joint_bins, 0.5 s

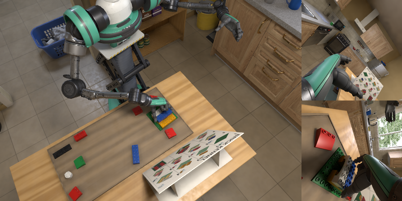R joints 26 40 -37 106 57 -52 -62, 506 -108 947, 56 -3 -83, 6 100 0, 69, tips 14 -10 124, 14 103 124, 6 45 63, -10 42 56, -22 42 51. L joints -11 44 32 106 -66 46 -149, 475 377 1190, 39 -92 -2, -92 -39 2, 96, tips 15 12 123, 21 -106 124, 4 -106 125, -13 -107 122, -28 -104 102. Torso joints 362. Base. Camera 892 -485 2014, -40 31 -86, 66 75 -4

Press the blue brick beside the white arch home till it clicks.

144 145 128 141 123 93 136 186 129 127 128 129 130 127 128 127 136 128 127 134 128 127 133 128 128 128 128 128 128 128 255 128 128 128 128 128 128 128 128 128 128 128 128 128 128 128 128 128 128 128
